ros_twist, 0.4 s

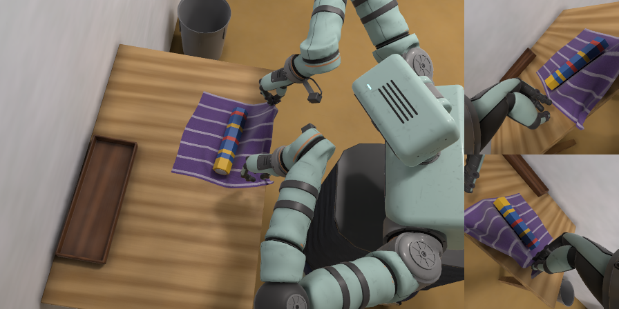R 469 -133 860, -18 0 -98, 98 0 -18, 0, tips 13 34 105, 19 43 106, 4 38 105. L 478 63 845, -11 0 -99, -99 -4 11, 7, tips 9 -29 102, 23 -48 107, 2 -50 107. Base. Camera 567 430 1762, -2 -40 -91, -98 -15 9

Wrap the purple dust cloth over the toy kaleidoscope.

right_twist: {linear: {x: 0.000, y: 0.000, z: 0.000}, angular: {x: 0.00, y: 0.00, z: 0.00}}
right_gripper: {position: 0.000}
right_thumb: {thumb_x: 0.000, thumb_y: 0.000, thumb_z: 0.000}
right_index: {index_x: 0.000, index_y: 0.000, index_z: 0.000}
right_middle: {middle_x: 0.000, middle_y: 0.000, middle_z: 0.000}
left_twist: {linear: {x: 0.010, y: -0.043, z: -0.063}, angular: {x: 0.03, y: -0.29, z: 0.18}}
left_gripper: {position: 0.038}
left_thumb: {thumb_x: 0.006, thumb_y: 0.007, thumb_z: 0.003}
left_index: {index_x: -0.007, index_y: -0.017, index_z: -0.003}
left_middle: {middle_x: 0.003, middle_y: -0.006, middle_z: -0.005}
cmd_vel: {linear: {x: 0.000, y: 0.000}, angular: {z: 0.000}}
